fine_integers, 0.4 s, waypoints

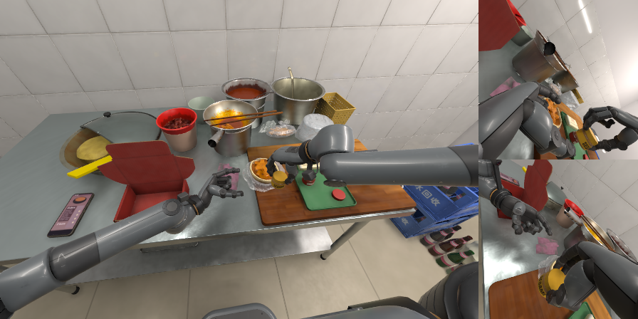R 480 -194 166, 0 -1 -100, 79 61 0, 39, tips 16 18 123, 26 73 125, 6 73 124, -14 42 56. L 491 -54 141, -2 -100 1, -99 2 12, 53, tips 16 1 123, 28 -93 125, 6 -43 74, -13 -40 66. Base. Head -8 46. Camera 130 -11 628, 69 -10 -72, -14 -99 0
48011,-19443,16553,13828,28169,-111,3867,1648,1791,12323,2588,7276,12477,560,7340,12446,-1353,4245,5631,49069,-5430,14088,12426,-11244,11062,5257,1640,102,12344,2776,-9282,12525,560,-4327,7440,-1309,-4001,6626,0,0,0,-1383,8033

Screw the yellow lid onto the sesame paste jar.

47454,-23219,16034,7741,30387,-39,2373,1648,3992,11923,2490,6195,12267,560,6194,12089,-1342,4249,5623,49057,-5453,14108,12428,-11247,11063,5271,1603,76,12336,2809,-9276,12525,560,-4328,7452,-1326,-4000,6638,-6,0,4,-1381,8029
